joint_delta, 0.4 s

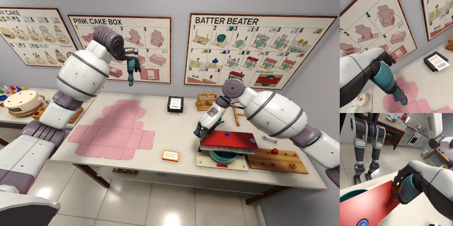R joints 55 44 -55 107 98 -90 -72, 500 -124 192, 0 -1 -100, -60 80 -1, 20, tips 21 37 153, 34 78 154, 9 77 153. L joints 53 39 -26 103 39 -92 28, 744 287 347, 0 0 -100, -100 0 0, 119, tips 21 13 152, 30 -130 154, 6 -130 154. Torso joints 568. Base. Camera 108 10 748, 68 8 -73, 12 -99 0

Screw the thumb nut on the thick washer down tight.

R415583551622326723925485t502517496i499492498m500495498 L500500500499501501499500 B500500500
